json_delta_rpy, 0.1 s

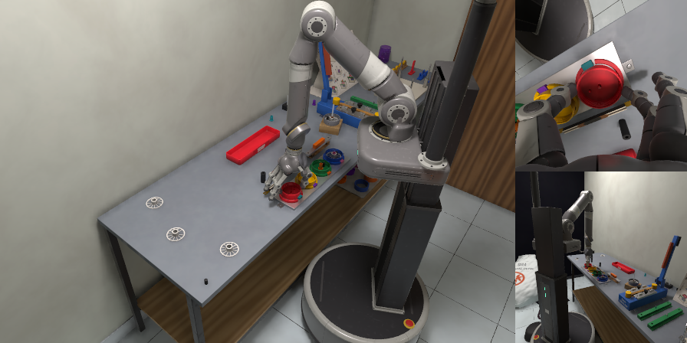R 396 13 855, 2 2 -100, 87 50 3, 75, tips 0 -53 176, 30 95 176, 0 46 178, -30 94 176. Base. Camera 299 1282 1949, 14 -77 -62, -98 -18 0

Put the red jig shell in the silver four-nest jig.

{"arm": {"position": {"x": -0.4, "y": -0.4, "z": -2.3}, "grip": 0.40}}
